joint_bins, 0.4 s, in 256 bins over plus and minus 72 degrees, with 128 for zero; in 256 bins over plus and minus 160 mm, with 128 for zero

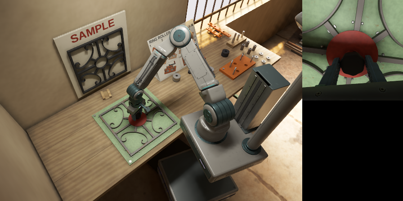R joints 86 57 54 121 -73 45 -104, 367 -287 56, 0 0 -100, 85 53 -1, 47. Torso joints 581. Base. Camera 545 420 1134, -22 -57 -79, -94 35 0

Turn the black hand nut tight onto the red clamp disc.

127 127 127 128 129 127 137 74 128 128 128 128
